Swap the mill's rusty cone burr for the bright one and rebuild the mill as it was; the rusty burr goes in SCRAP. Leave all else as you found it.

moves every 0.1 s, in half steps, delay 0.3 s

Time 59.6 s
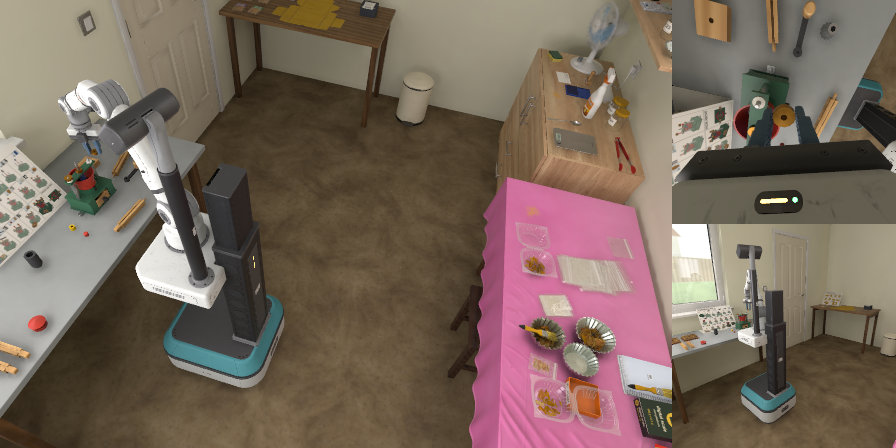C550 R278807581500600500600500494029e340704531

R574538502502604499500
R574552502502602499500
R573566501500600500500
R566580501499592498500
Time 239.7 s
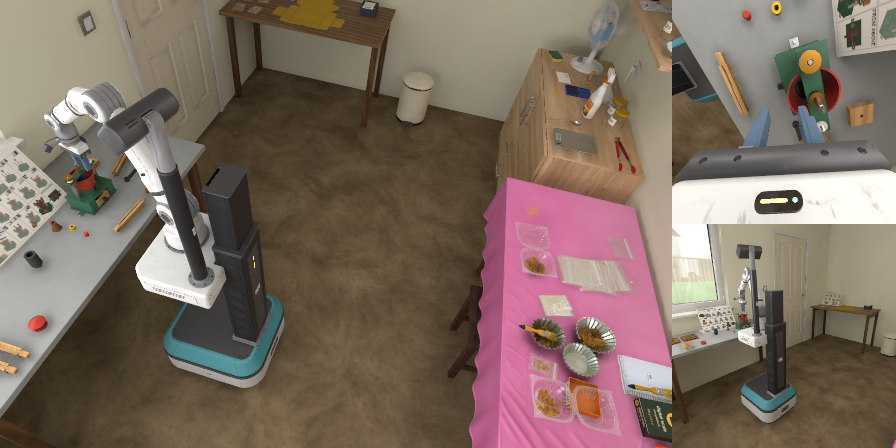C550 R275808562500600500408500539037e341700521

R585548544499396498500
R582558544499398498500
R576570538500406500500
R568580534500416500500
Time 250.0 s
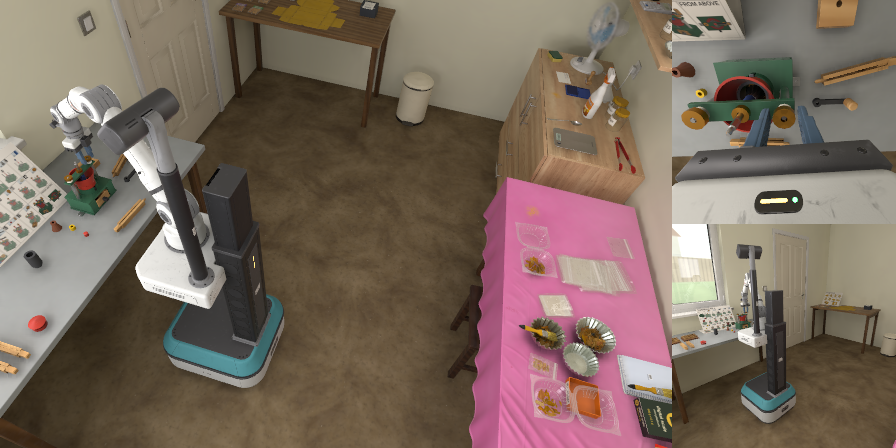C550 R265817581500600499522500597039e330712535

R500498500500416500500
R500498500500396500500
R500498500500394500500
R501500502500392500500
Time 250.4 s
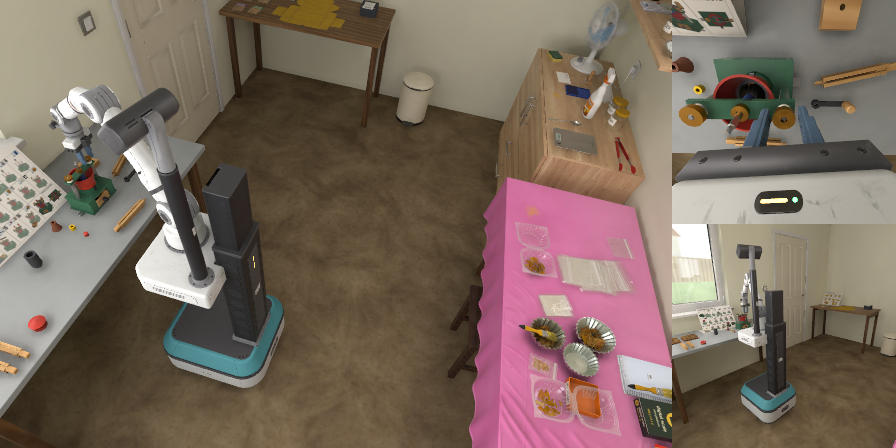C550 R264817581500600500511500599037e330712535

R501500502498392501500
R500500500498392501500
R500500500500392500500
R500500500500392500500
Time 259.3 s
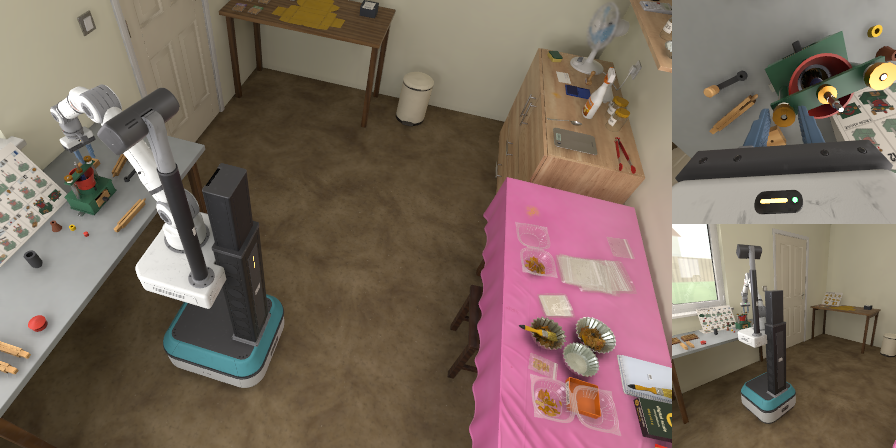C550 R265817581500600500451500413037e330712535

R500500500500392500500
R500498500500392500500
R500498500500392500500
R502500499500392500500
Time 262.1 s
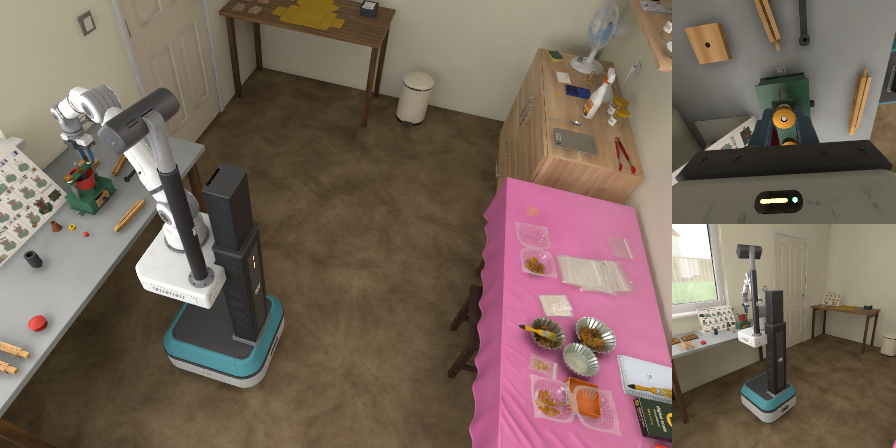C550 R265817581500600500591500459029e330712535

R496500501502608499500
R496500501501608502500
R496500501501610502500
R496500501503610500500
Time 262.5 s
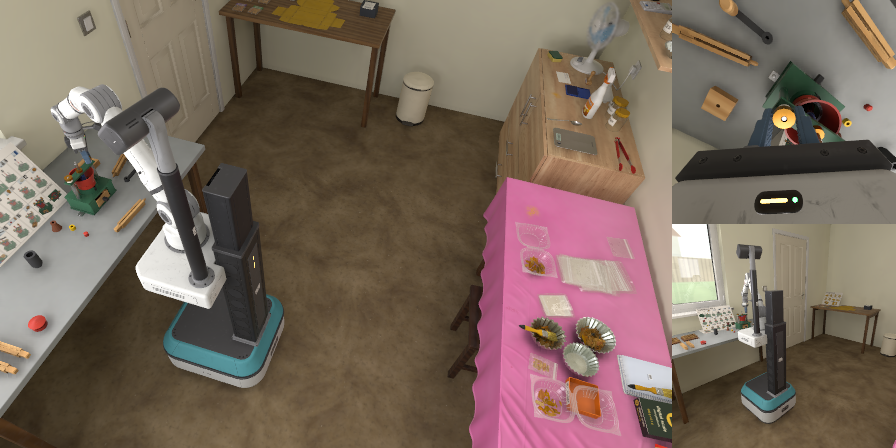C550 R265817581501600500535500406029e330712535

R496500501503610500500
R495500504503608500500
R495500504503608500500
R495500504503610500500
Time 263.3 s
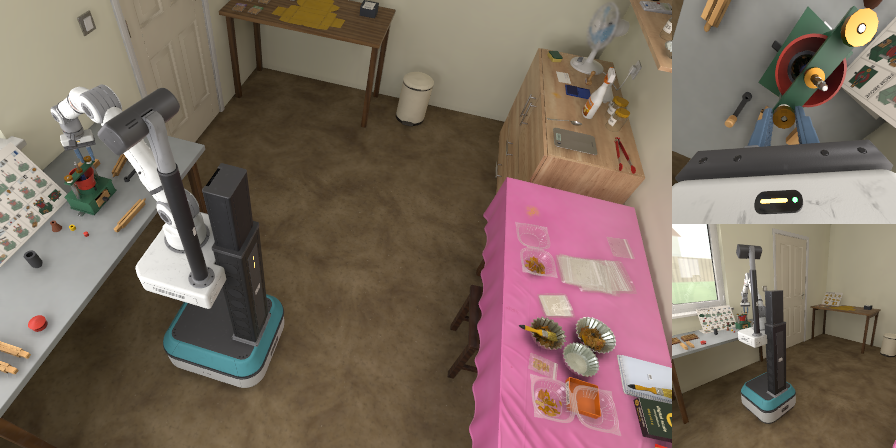C550 R265817581500600499406500465029e330712535

R498502504502610499500
R498502504502610499500
R500502503502610499500
R500502503502608499500
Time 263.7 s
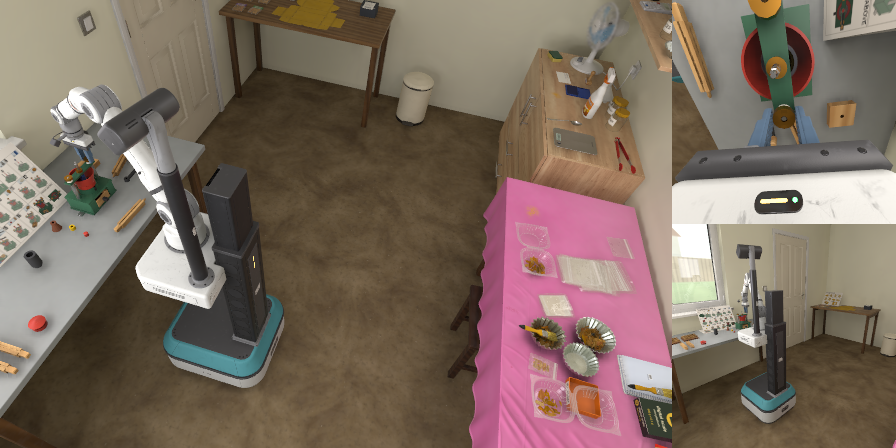C550 R265817581500600500409500541029e330712535

R500502503502608499500
R501502502502610499500
R501502502502602499500
R501502502502564499500
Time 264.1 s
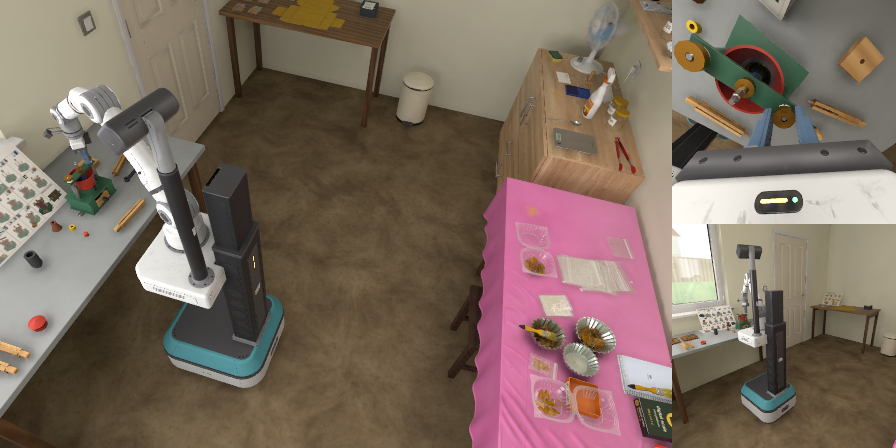C550 R264817581500600500465500594029e330712535

R501500502502526499500
hold
hold
R501500502500500500510
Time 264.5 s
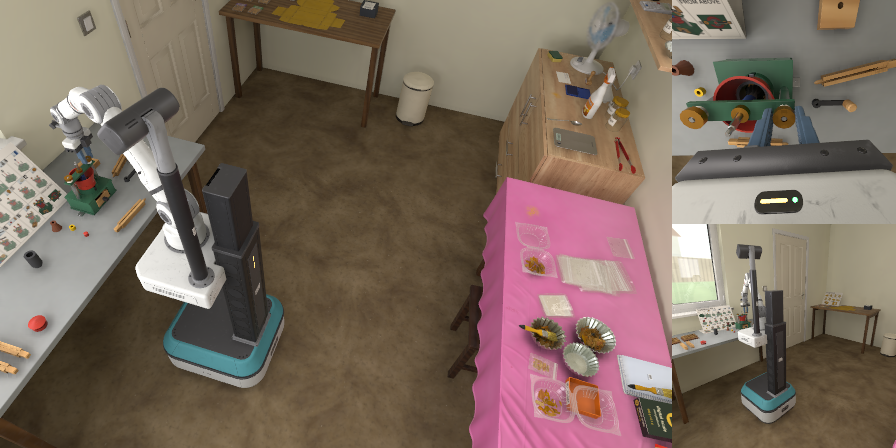C550 R264817581500600500522500598029e330712535

R501500502500500500508
hold
R500500500
R499500498500492500500
R500500500500456500500
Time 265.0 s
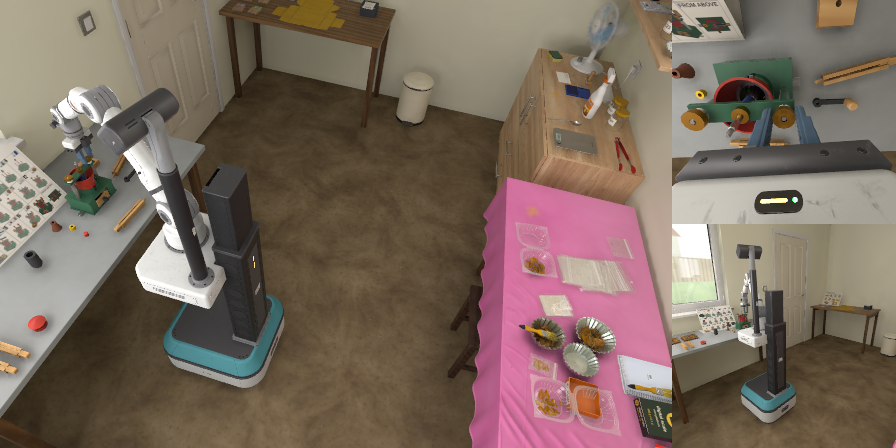C550 R264817581500600500523500597035e330712535

R500500500500416500500
R500500500500396500500
R502500499500392500500
R502500499500392500500
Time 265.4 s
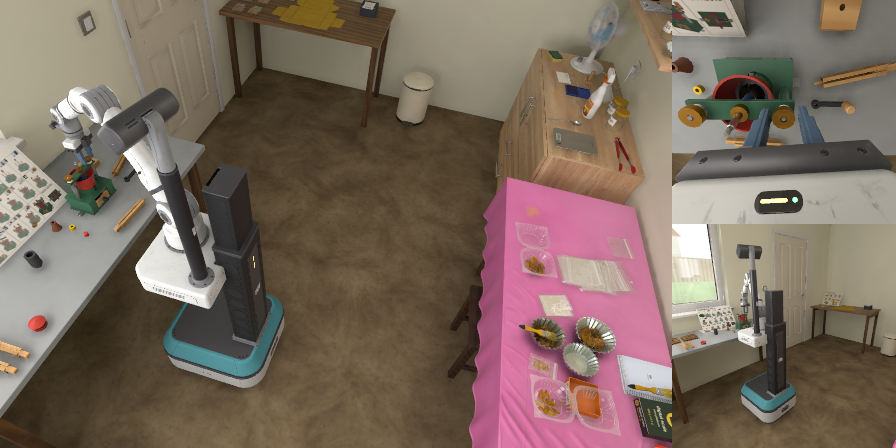C550 R264817581500600500511500599037e330712535

R500498500498392501500
R500498500498392501500
R500500500500394500500
R500500500500394500500
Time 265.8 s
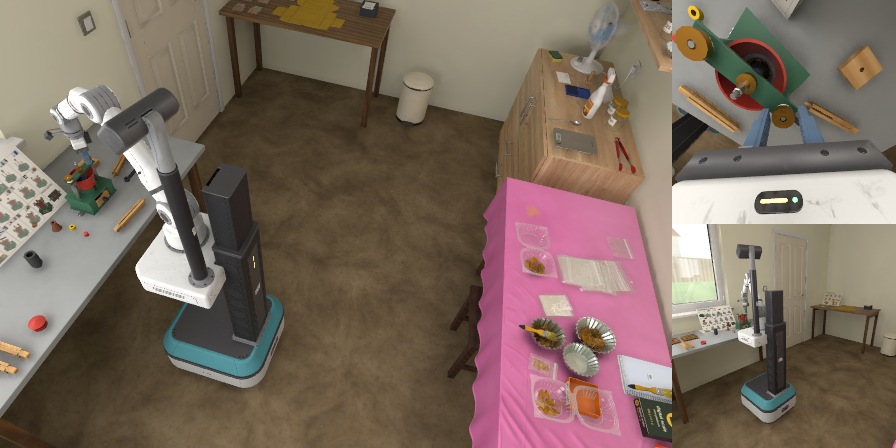C550 R265817581501600500438500579037e330712535

R500500500500392500500
R501500502500392500500
R500500500499392498500
R500498500499392498500
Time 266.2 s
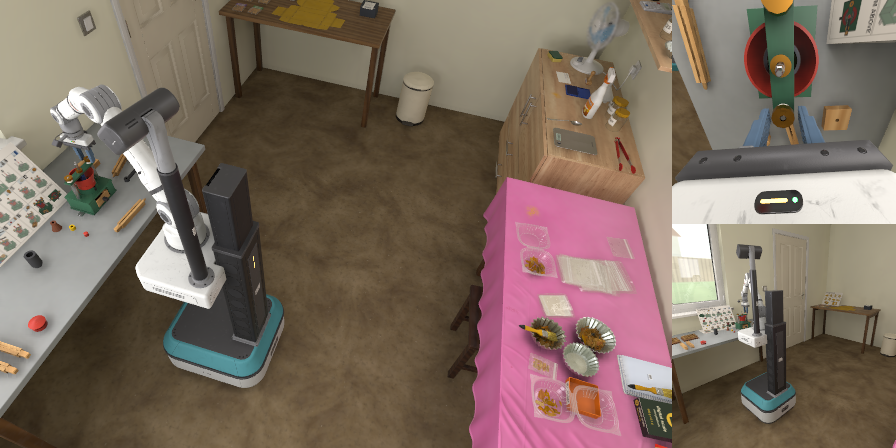C550 R264817581500600500401500513037e330712535

R500500500500392500500
R502500499498392501500
R502500499498392501500
R500500500500392500500
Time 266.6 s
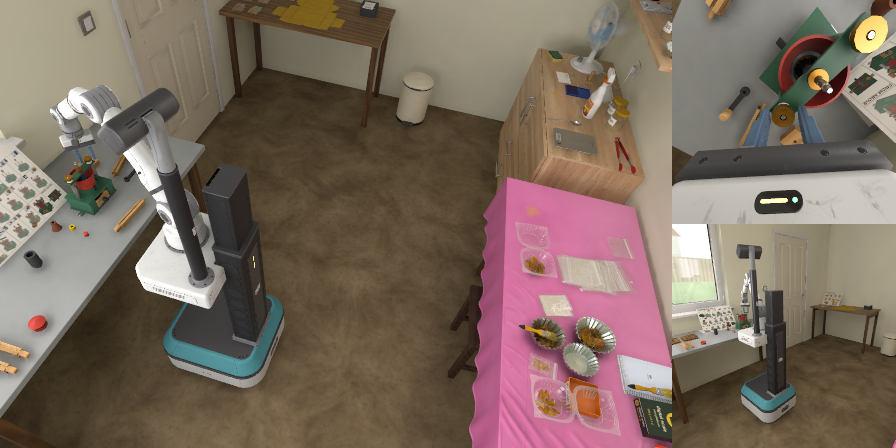C550 R264817581501600500421501438037e330712535

R500498500500394500500
R500498500500394500500
R500500500500392500500
R500500500500392500500
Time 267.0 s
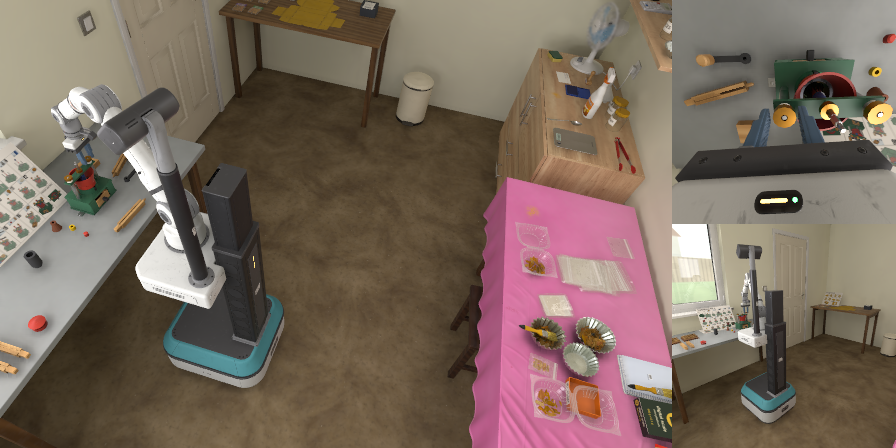C550 R265817581500600500488500401037e330712535

R500500500500392500500
R500500500500392500500
R500500500500392500500
R500500500500392500500
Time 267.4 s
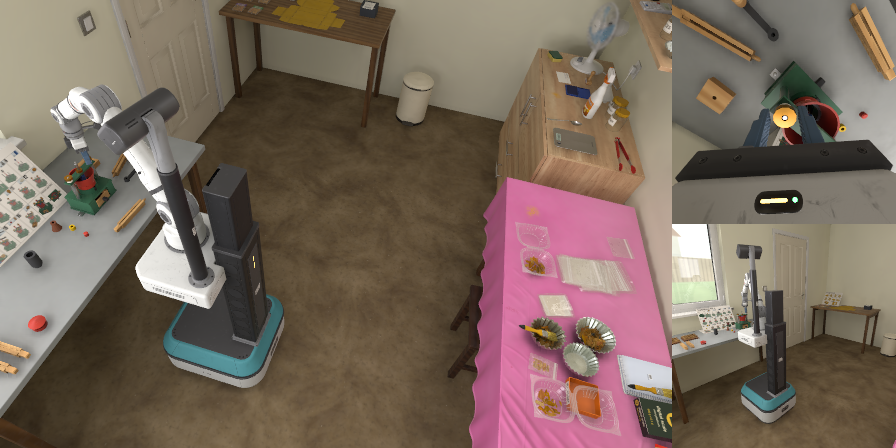C550 R264817581500600500562500421037e330712535

R500498500500392500500
R502498499500392500500
R502500499500400500500
R500500500499436498500
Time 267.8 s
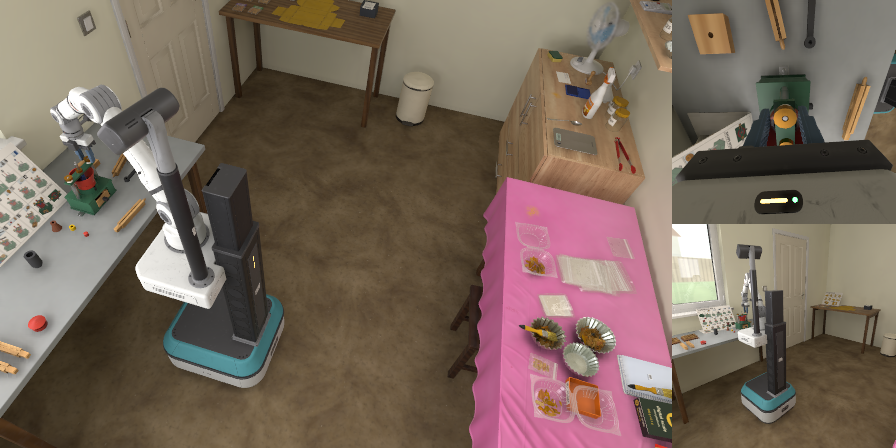C550 R264817581500600500599500488037e330712535

hold
hold
R502500499501500502463
hold
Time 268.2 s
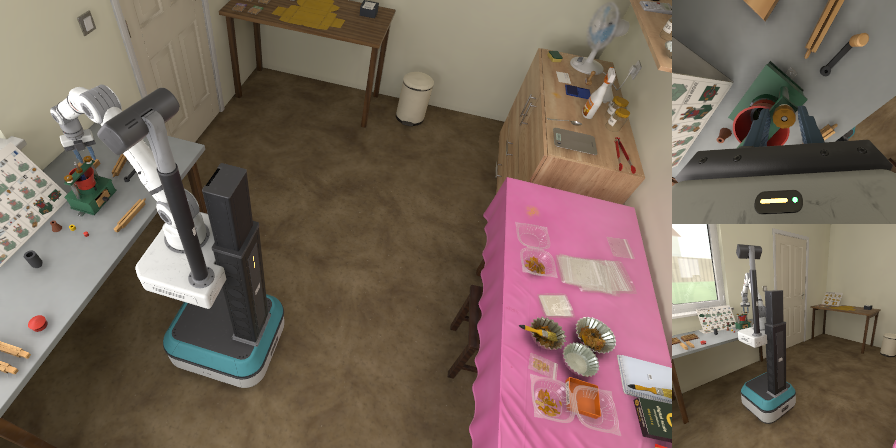C550 R265817581501600500586499552037e330712535

hold
hold
hold
hold
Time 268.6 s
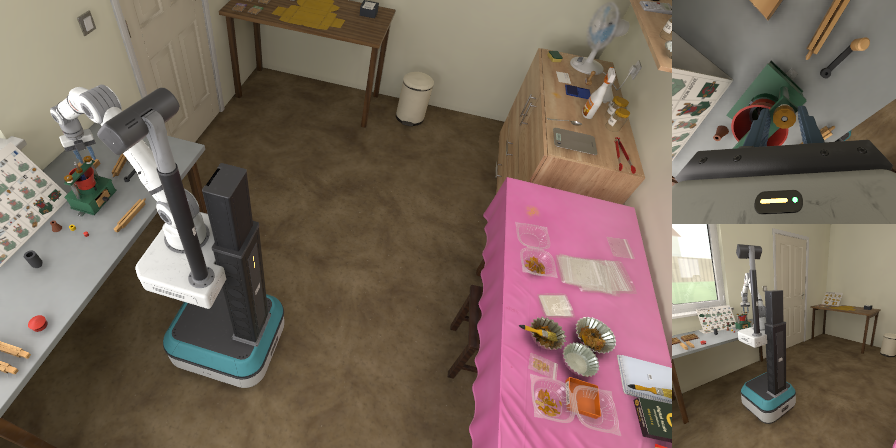C550 R265817581500600501585500553037e330712535

R498500501498508501500
R498500501498544501500
R498500501500584500500
R498500501500604500500
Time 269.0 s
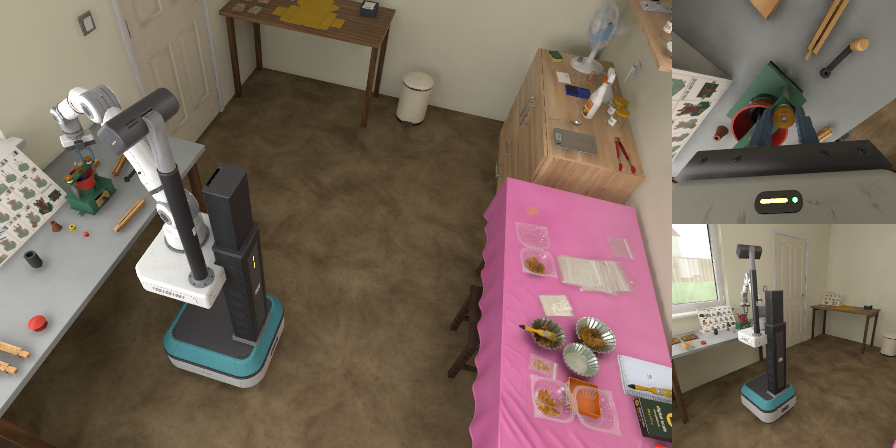C550 R265817581500600501585499553029e330712535

R498500501500608500500
R498500501500608500500
R498500501502610499500
R498500501502610499500
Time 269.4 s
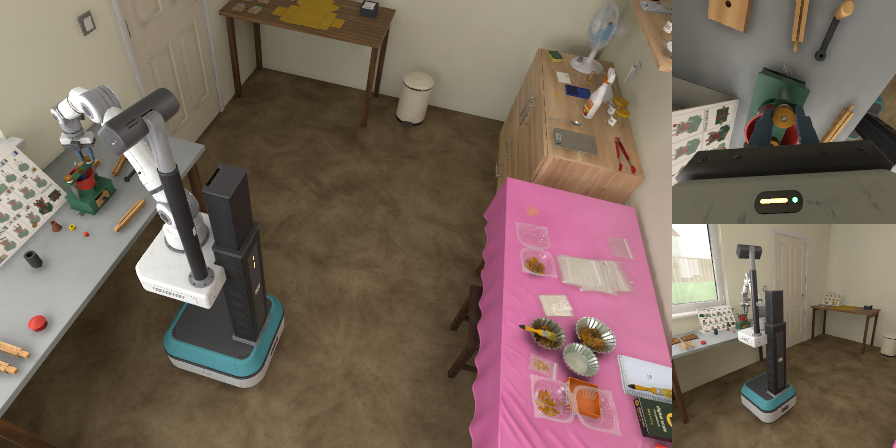C550 R265817581500600500600500506029e330712535

R497500500502608499500
R497500500500608500500
R497500500501610502500
R498500501501610502500
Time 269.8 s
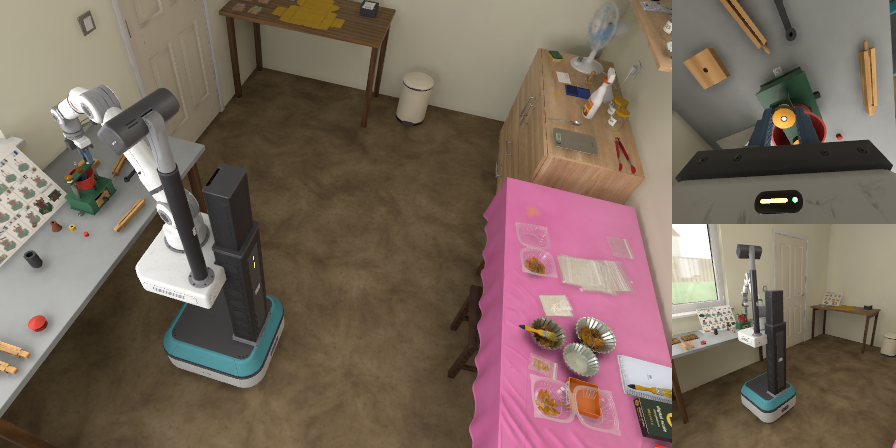C550 R265817581500600500575500434029e330712535

R498500501503610500500
R497500502503608500500
R497500502503608500500
R497500502503610500500
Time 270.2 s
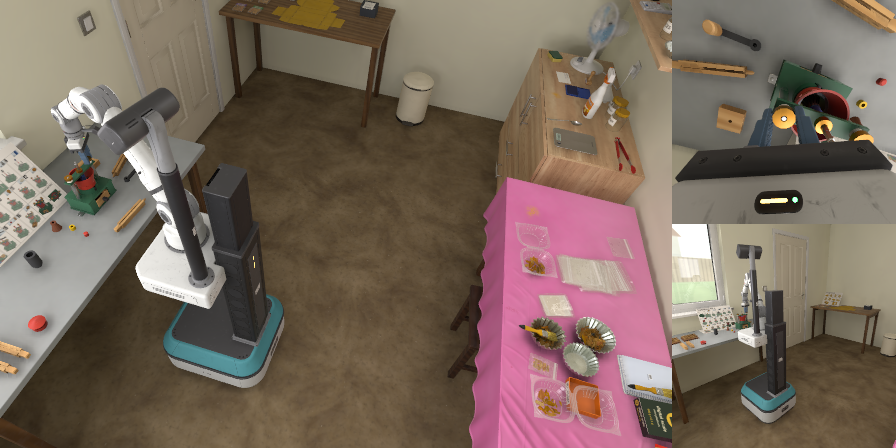C550 R265817581500600500506500400029e330712535

R497500502503610500500
R497500502502608499500
R497500502502608499500
R497500502502610499500
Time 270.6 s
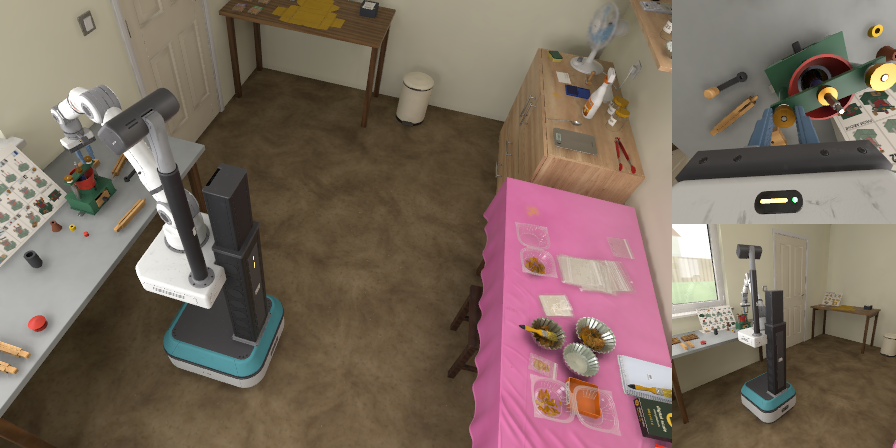C550 R265818581500600500434500425029e330712535

R497500502503610500500
R498500501502610499500
R498500501502608499500
R498500501502608499500
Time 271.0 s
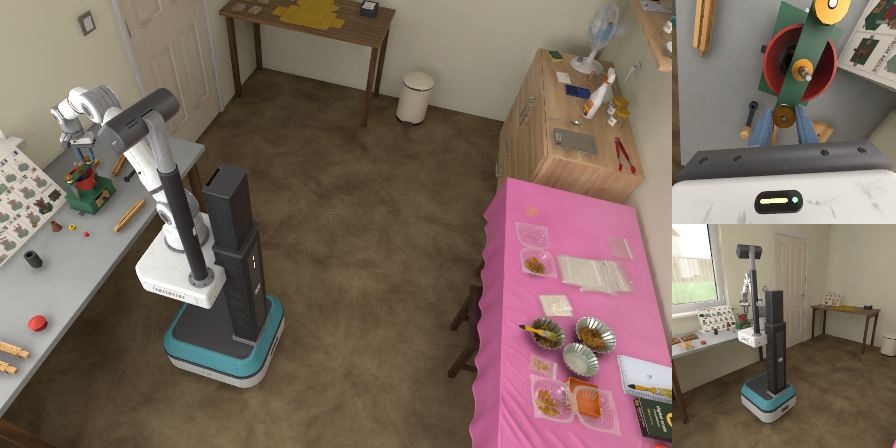C550 R265818581500600500400500494029e330712535

R498500501502610499500
R498500501500610500500
R498500501501608502500
R498500501503608500500
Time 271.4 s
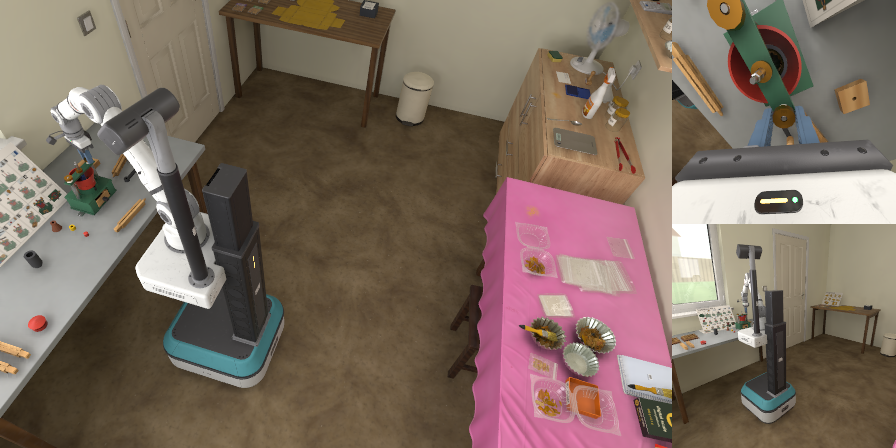C550 R265818581500600500425500566029e330712535

R498500501502602499500
R498500501503564500500
R498500501501524502500
hold
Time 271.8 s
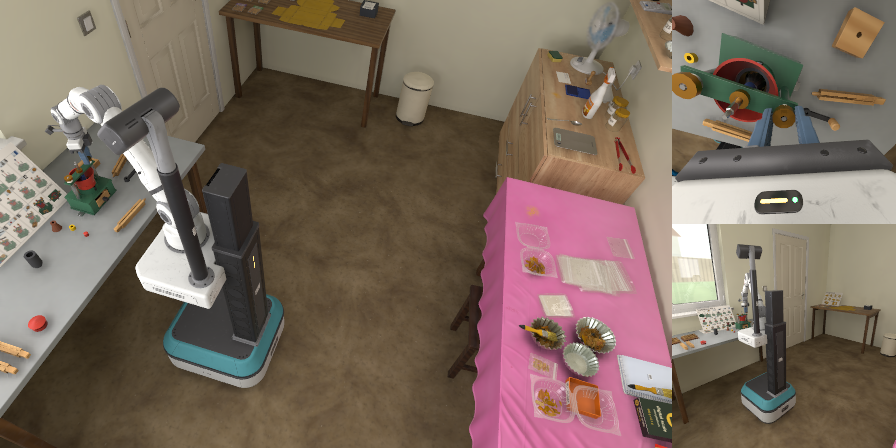C550 R265818581500600500494500600029e330712535

hold
R498500501500500500510
R498500501500500500508
hold
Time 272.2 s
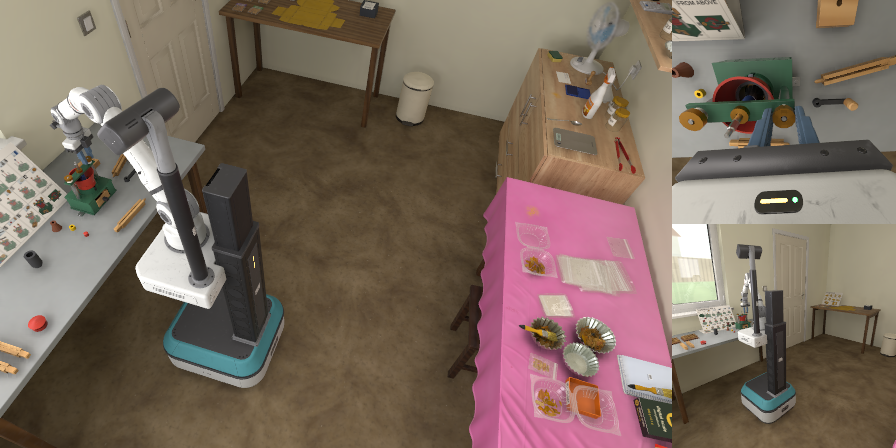C550 R265818581500600500523500597029e330712535

hold
R502500499500492500500
R500500500500456500500
R500500500500416500500
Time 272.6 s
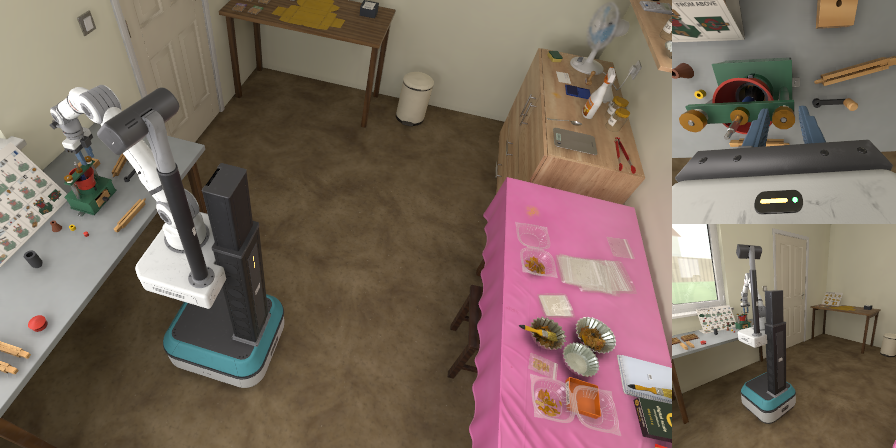C550 R264818581500600500523500597037e330712535

R500498500500396500500
R502500499500394500500
R502500499498394501500
R500500500498392501500
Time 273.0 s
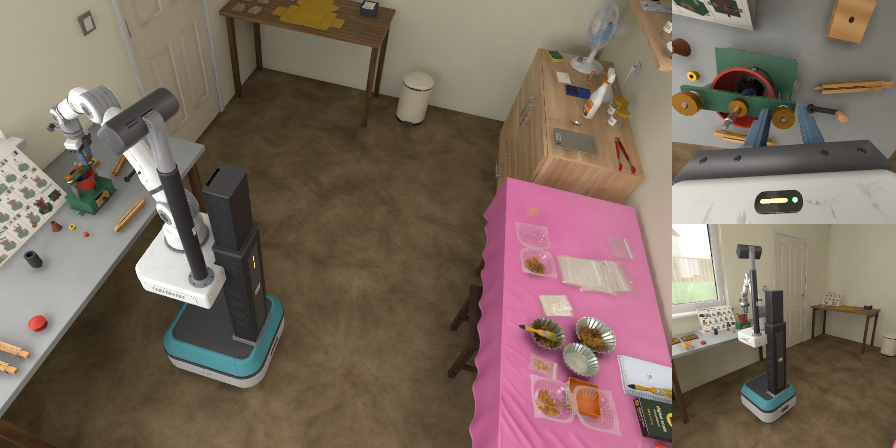C550 R264818581501600500492500600037e330712535

R501498502500392500500
R500500500500392500500
R500500500500392500500
R500500500500392500500
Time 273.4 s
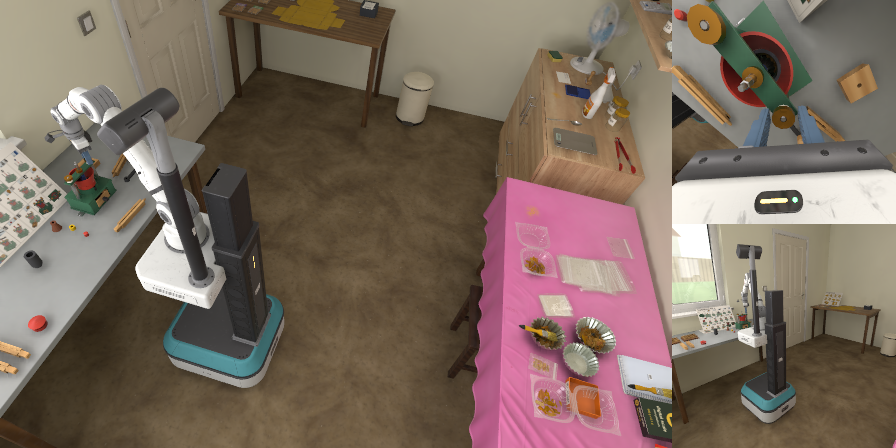C550 R264818581500600500424500565037e330712535

R500500500499392498500
R500500500499392498500
R500500500498392501500
R502500499498394501500
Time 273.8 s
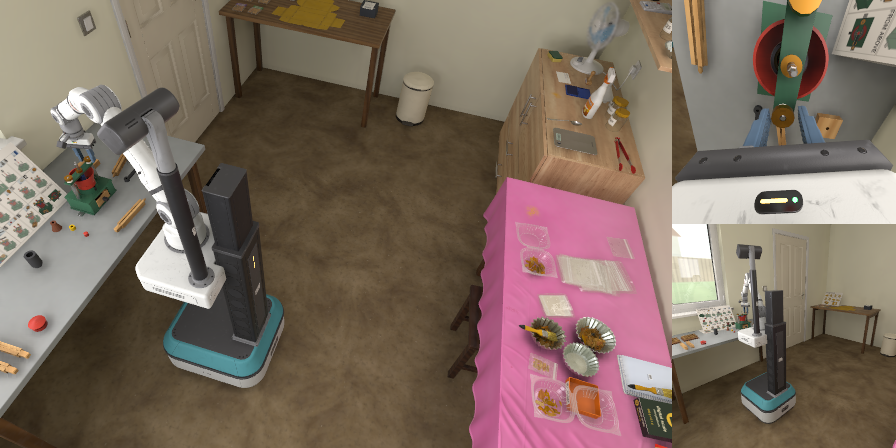C550 R264818581500600501400500493037e330712535

R502498499500394500500
R500500500500392500500
R500500500500392500500
R501500502500392500500
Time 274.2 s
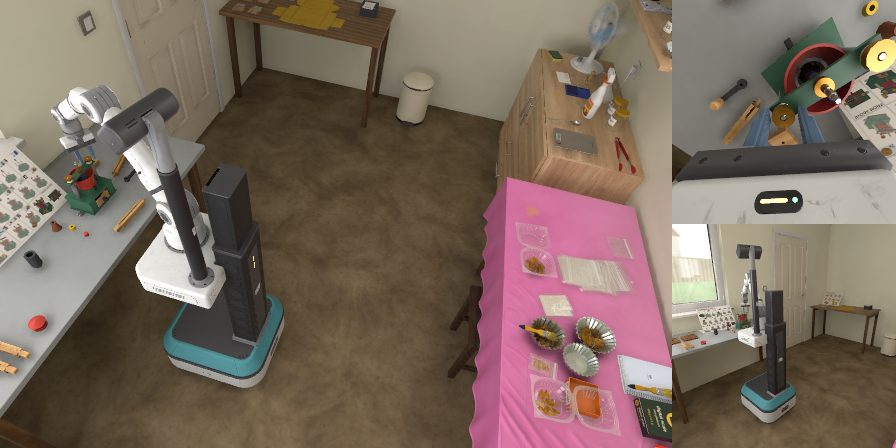C550 R265818581500600500435500424037e330712535

R500500500500392500500
R500500500500400500500
R500500500500436500500
hold
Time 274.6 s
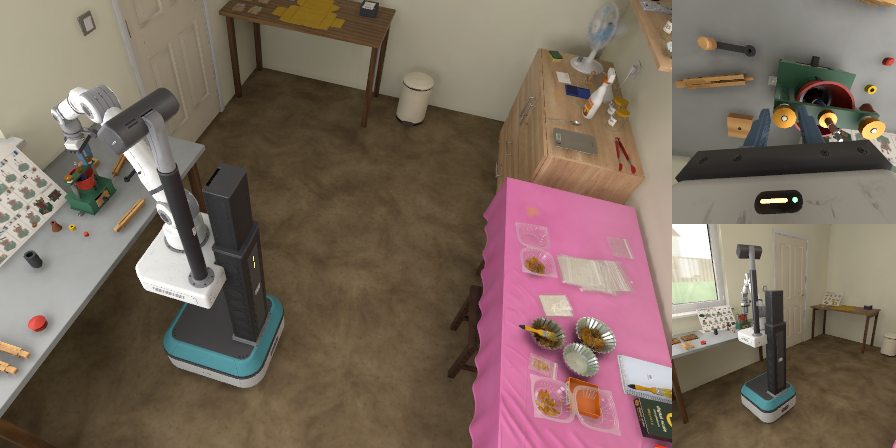C550 R265818581500600500507500400037e330712535

R500498500500496500500
R500498500500500500463
hold
hold
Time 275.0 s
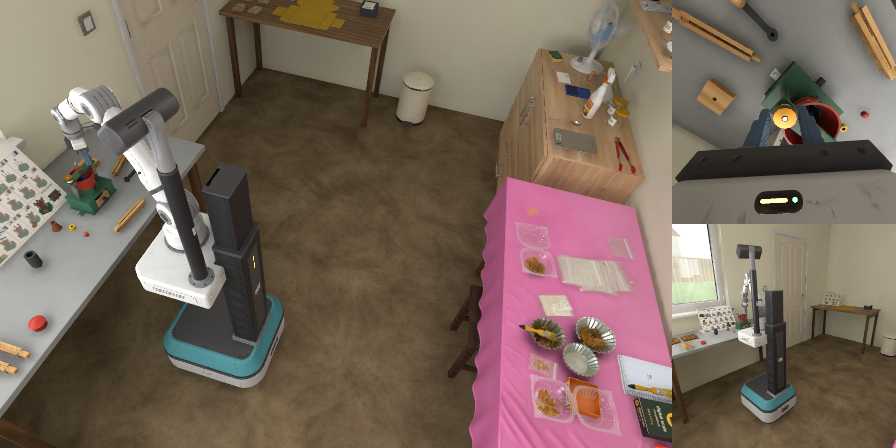C550 R264818581500600500553500415037e330712535

hold
R498500501500508500500
R498500501500544500500
R498500501500582500500
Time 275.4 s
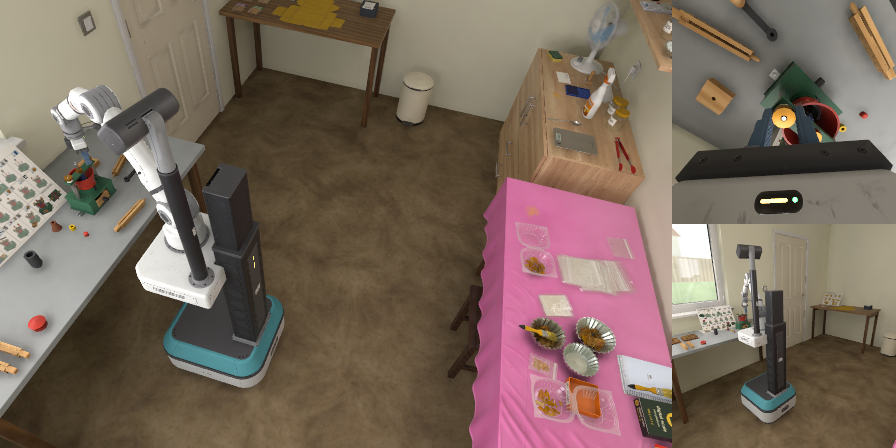C550 R265818581500600500553500415029e330712535

R498500501500602500500
R498500501500606500500
R498500501502608499500
R498500501502608499500
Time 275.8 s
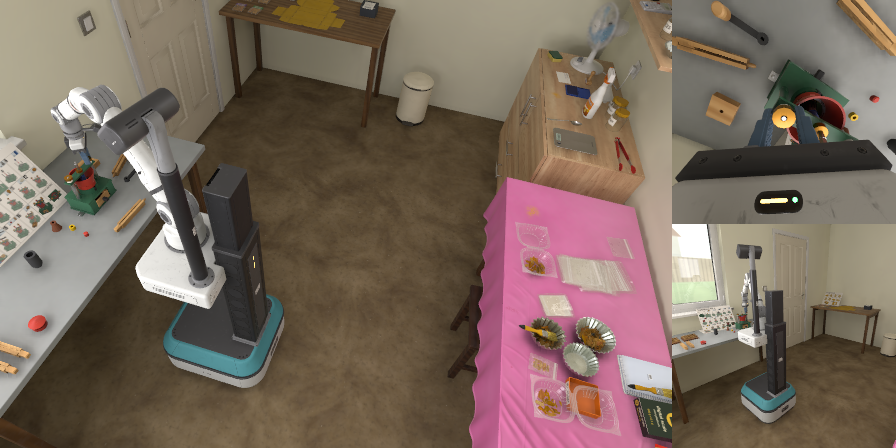C550 R265818581500600500526500403029e330712535

R498500501502608499500
R498500501503608500500
R498500501503608500500
R498500501502608499500
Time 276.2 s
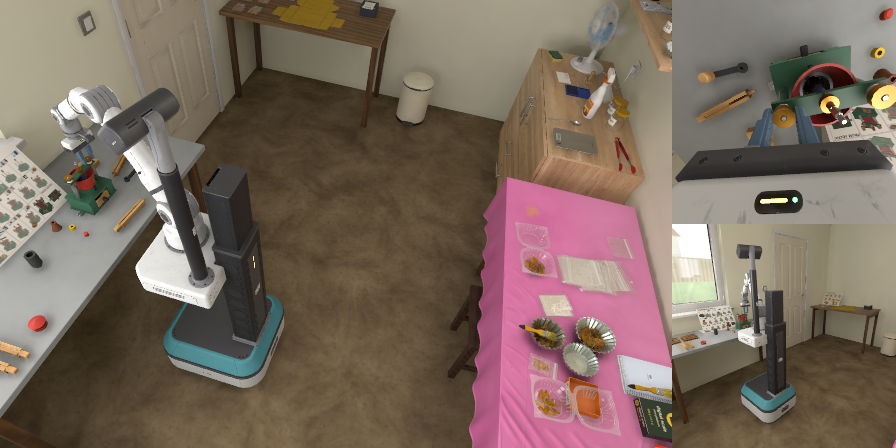C550 R265818581500600500451500413029e330712535

R498500501502608499500
R498500501502608499500
R498500501502608499500
R498500501500608500500
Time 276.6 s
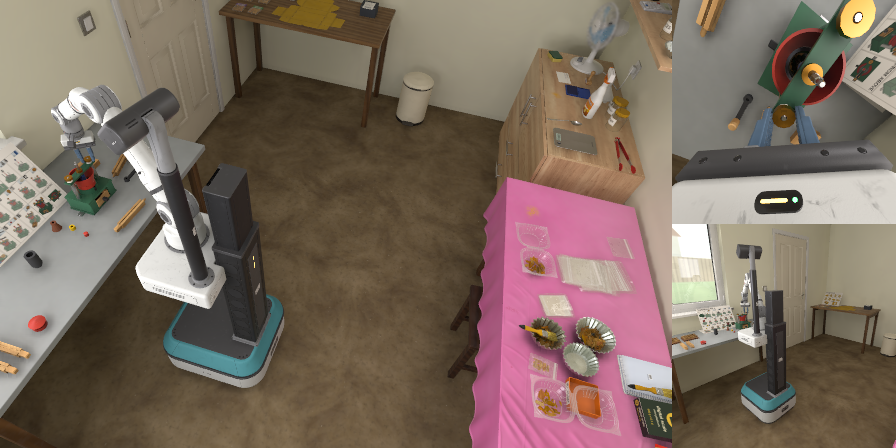C550 R265818581500600500404500472029e330712535

R497500500500608500500
R497500500502608499500
R497500500502608499500
R497500500500600500500
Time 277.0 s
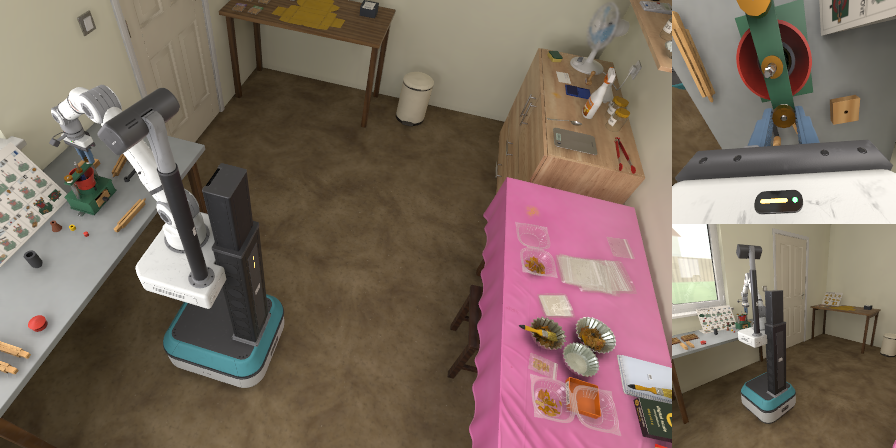C550 R265818581500600500412500547029e330712535

R497500500501564502500
R498500501501528502500
hold
hold
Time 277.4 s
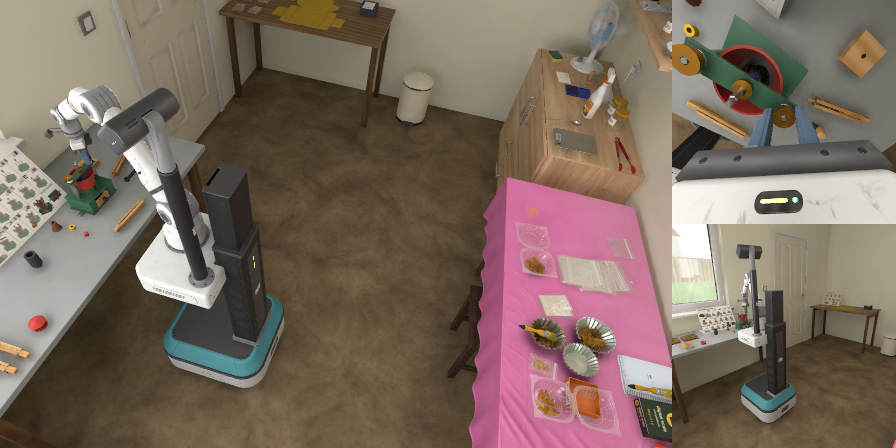C550 R265818581501600500468500595030e330712535

R501500502500530500500
R501500502500554500500
R498500501500542500500
R498500501500516500500
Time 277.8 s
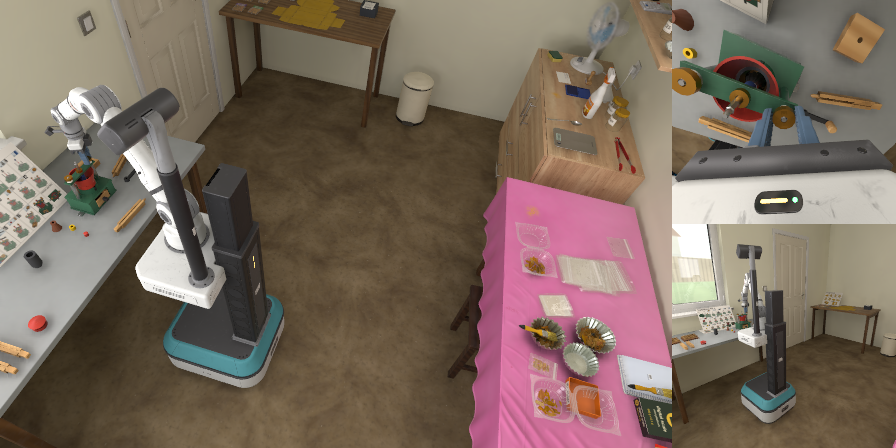C550 R264818581500600500479500598029e330712535

hold
hold
R498500501500530500500
R498500501500554500500
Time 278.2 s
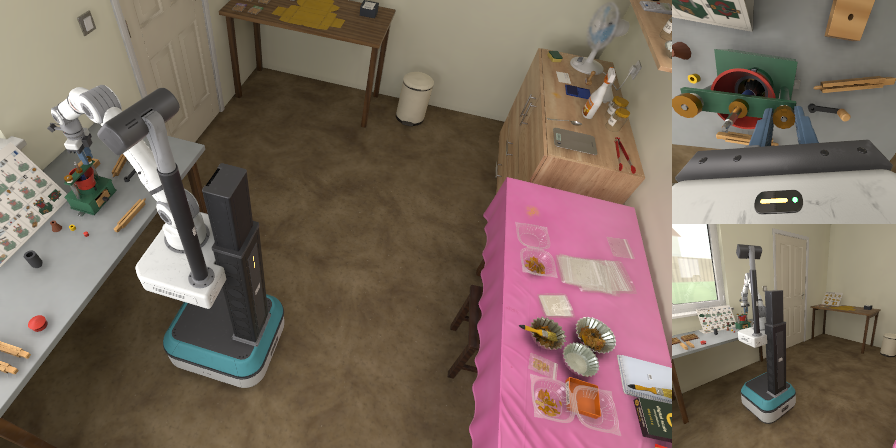C550 R265818581500600500505500600027e330712535

R500500500502544499500
hold
R501500502500508500500
hold
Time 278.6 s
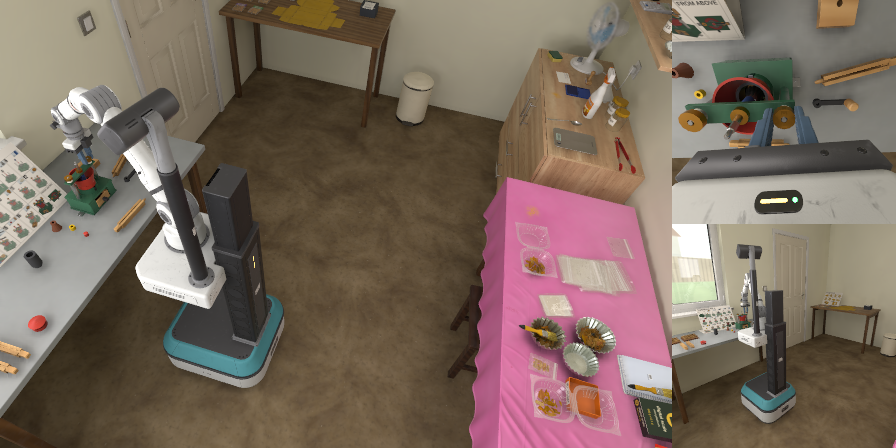C550 R264818581500600500526500596027e330712535

hold
R500500500500504500510
hold
hold
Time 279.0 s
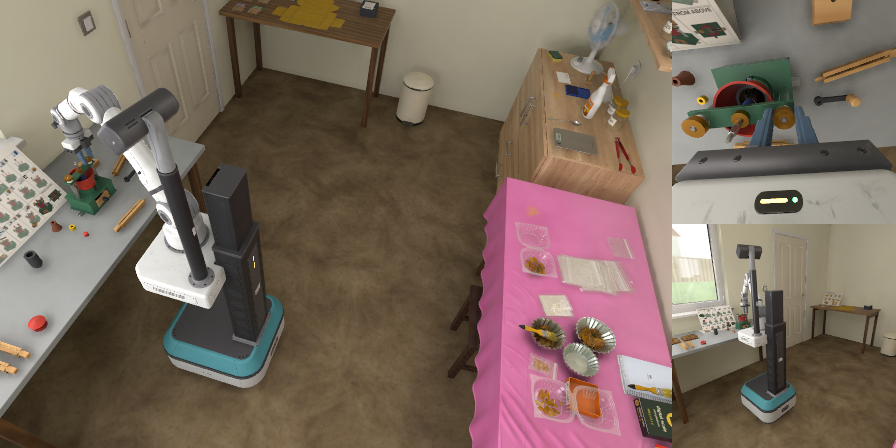C550 R264818581500600500530500595027e330712535

hold
hold
hold
R502478499
R500454497500494500500
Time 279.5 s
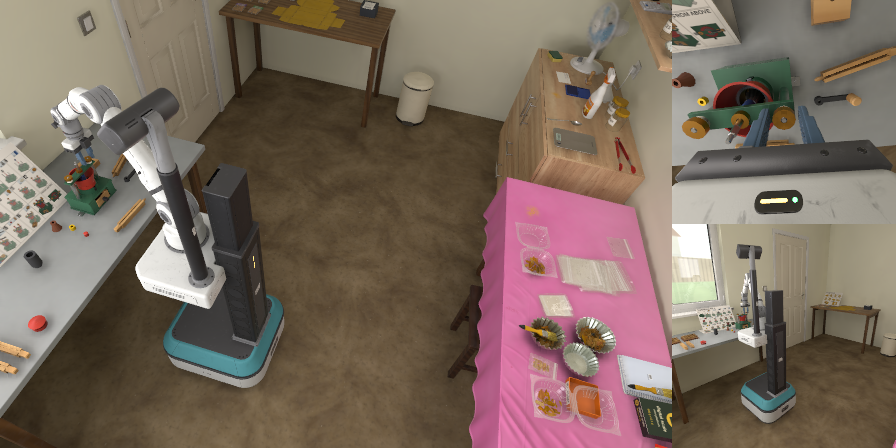C550 R264818581500600500531500595037e330712535

R497432480500466500500
R493426460500436500500
R488440444500412500500
R488462437500400500500
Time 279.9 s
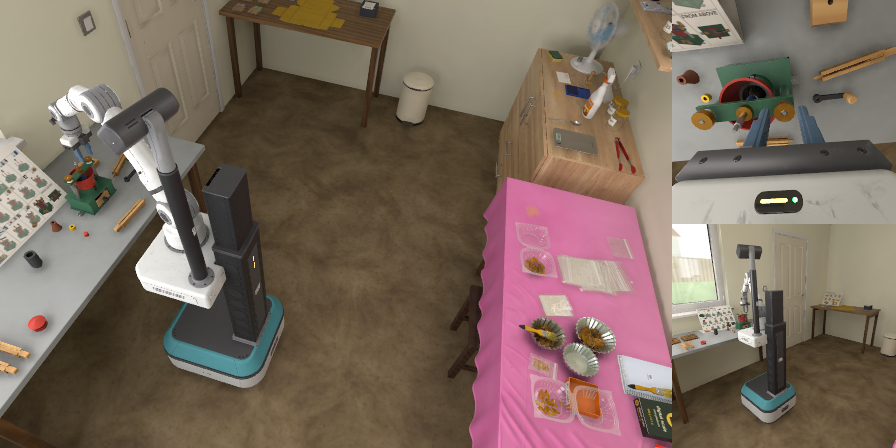C550 R264812581500600500527500596037e331711534

R488482434499394498500
R488492434499392498500
R488502434497392500500
R487510435497394500500
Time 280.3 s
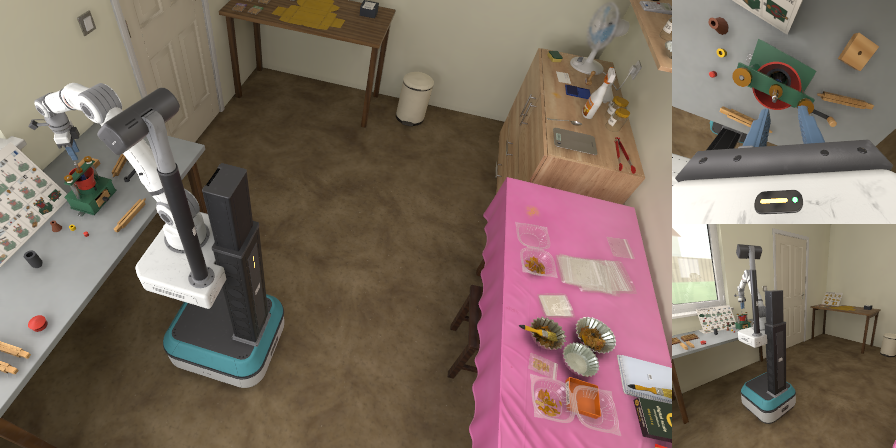C550 R262801569500600501463499593037e335705526

R487518435498394501500
R488526434498392501500
R488534434500392500500
R488544434499394498500
